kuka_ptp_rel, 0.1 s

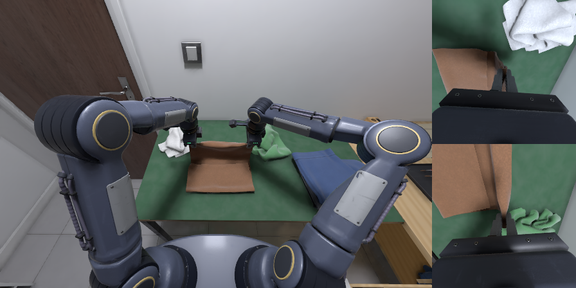R joints 24 43 56 94 -63 71 -40, 522 -151 918, 19 -1 -98, 98 -1 19, 9. L joints -33 36 -21 92 -13 50 112, 524 101 917, 18 0 -98, 98 -1 18, 7. Torso joints 450. Base. Head 0 49. Camera 51 -1 1461, 66 0 -75, 0 -100 0

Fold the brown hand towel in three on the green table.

R: PTP_REL {A1 0.71, A2 -1.65, A3 0.52, A4 2.41, A5 -0.14, A6 -1.31, A7 1.33}
R: GRIP(5.4)
L: PTP_REL {A1 -1.71, A2 -1.75, A3 -0.87, A4 2.97, A5 -1.25, A6 -2.10, A7 1.58}
L: GRIP(7.7)
